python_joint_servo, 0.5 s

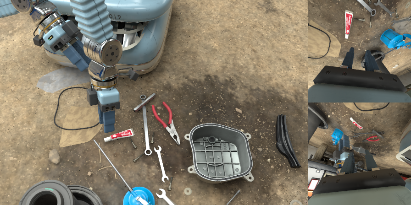R joints 58 108 69 143 41 -67 170, 381 45 221, 35 68 -65, -90 5 -43, 34. L joints -37 64 -37 121 165 17 160, 519 133 135, 42 3 -91, 74 57 36, 34. Torso joints 21. Camera 880 337 844, -54 -10 -84, -18 98 0
right.servo_j([1.018, 1.888, 1.205, 2.503, 0.723, -1.176, 2.973])
right.gripper.move(0.034)
left.servo_j([-0.653, 1.115, -0.649, 2.104, 2.879, 0.292, 2.791])
left.gripper.move(0.034)
torso.move(0.021)

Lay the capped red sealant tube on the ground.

right.servo_j([1.018, 1.888, 1.206, 2.504, 0.723, -1.177, 2.973])
left.servo_j([-0.666, 1.115, -0.659, 2.110, 2.881, 0.304, 2.796])
